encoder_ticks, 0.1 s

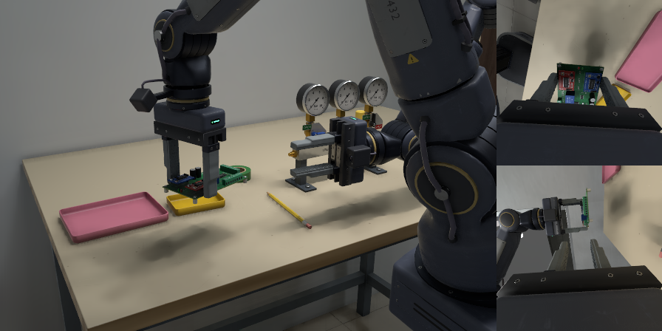R joints -21 64 17 110 -63 -53 89, 342 258 127, 0 100 -1, 0 -1 -100, 38. L joints 23 10 -9 104 -19 57 92, 358 442 112, 0 1 -100, 92 40 0, 74. Torso joints 502. Camera -314 653 388, 86 -39 -34, -42 -91 -1
1812,2774,2236,3299,1335,1442,3066,38,2305,2165,1942,3228,1827,2691,3091,74,502

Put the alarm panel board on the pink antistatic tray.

1812,2774,2236,3300,1335,1441,3065,38,2333,2258,1943,3107,1854,2710,3005,64,502
